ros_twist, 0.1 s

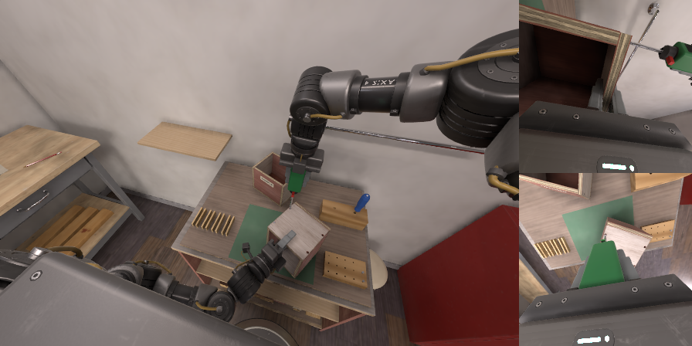R 531 35 362, 1 1 -100, 2 -100 -1, 42. L 432 10 196, 88 -48 0, 0 0 100, 11. Base. Camera 125 25 805, 66 21 -72, 30 -95 0

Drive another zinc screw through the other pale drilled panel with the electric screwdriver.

right_twist: {linear: {x: 0.000, y: 0.000, z: 0.000}, angular: {x: 0.00, y: 0.00, z: 0.00}}
right_gripper: {position: 0.032}
left_twist: {linear: {x: 0.000, y: 0.000, z: 0.000}, angular: {x: 0.00, y: 0.00, z: 0.00}}
left_gripper: {position: 0.000}
cmd_vel: {linear: {x: 0.000, y: 0.000}, angular: {z: 0.00}}
